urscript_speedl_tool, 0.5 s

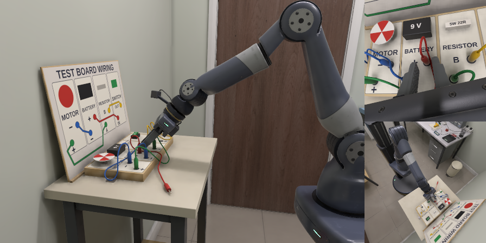R -116 292 818, -68 73 0, 1 1 100, 26. Base. Camera 349, 0 26 97, 100 -1 0

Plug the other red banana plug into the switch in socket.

speedl(in_tool([-0.007, -0.054, -0.109, 0.36, -0.28, 0.67]), a=5)
rq_move(196)
set_base([0.000, 0.000, 0.000])
